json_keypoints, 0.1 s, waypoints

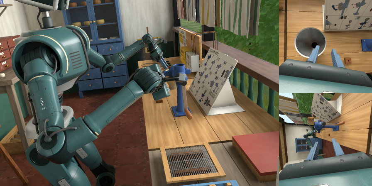R 460 -189 284, 30 89 -35, 23 -42 -88, 42. L 539 521 172, 49 -11 -86, -23 -97 -1, 40. Base. Camera 390 -1061 560, -2 94 -33, 99 -1 -11
{"right": {"points": [424.2, -295.0, 325.6, 453.2, -175.4, 310.8, 467.5, -201.8, 256.3]}, "left": {"points": [480.5, 534.0, 275.7, 532.6, 492.0, 171.6, 546.4, 550.4, 172.3]}, "base": [0.0, 0.0, 0.000]}

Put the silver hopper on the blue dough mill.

{"right": {"points": [398.8, -318.8, 338.1, 431.3, -200.3, 321.3, 457.5, -230.6, 273.7]}, "left": {"points": [480.6, 533.1, 275.0, 532.8, 491.3, 170.9, 546.4, 549.7, 171.6]}, "base": [0.6, -0.1, 0.000]}
